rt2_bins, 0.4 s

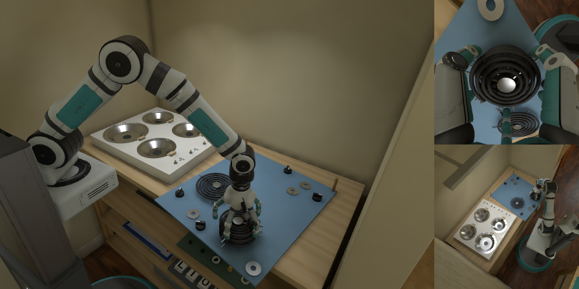R 323 -487 86, 0 0 -100, 28 96 0, 139, tips 0 -78 147, 73 -24 147, 45 62 147, -46 63 147, -74 -24 147. Base. Camera -258 -747 761, 74 44 -51, 52 -85 2

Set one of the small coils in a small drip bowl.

0 128 128 127 128 128 128 68 128 140 129 111 134 129 117 114 129 138 114 129 144 133 129 128 128 128
